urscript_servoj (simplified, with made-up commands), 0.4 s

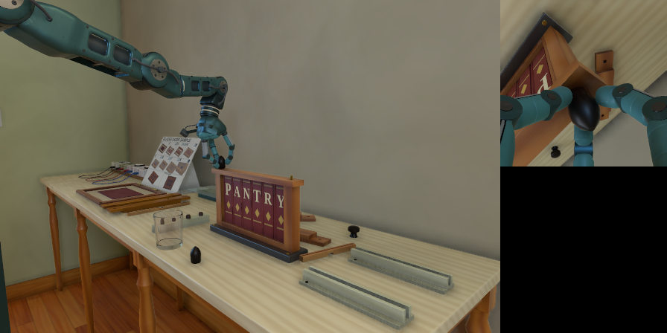R joints -61 68 25 1 -113 3, 378 528 238, 18 29 -94, 50 79 34, 26, tips 0 -21 153, 19 11 153, -19 11 153. Torso joints 826. Base. Camera 600 -591 364, -11 99 -13, 99 11 -2
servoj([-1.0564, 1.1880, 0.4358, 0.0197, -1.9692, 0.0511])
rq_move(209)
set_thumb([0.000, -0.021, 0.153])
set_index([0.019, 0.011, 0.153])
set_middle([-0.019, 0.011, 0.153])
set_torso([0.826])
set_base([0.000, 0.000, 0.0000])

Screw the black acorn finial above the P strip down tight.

servoj([-1.0603, 1.1660, 0.4856, -0.0032, -1.9976, 0.0064])
rq_move(241)
set_thumb([0.000, -0.013, 0.148])
set_index([0.007, 0.004, 0.146])
set_middle([-0.006, 0.004, 0.146])
set_base([0.000, 0.000, 0.0002])
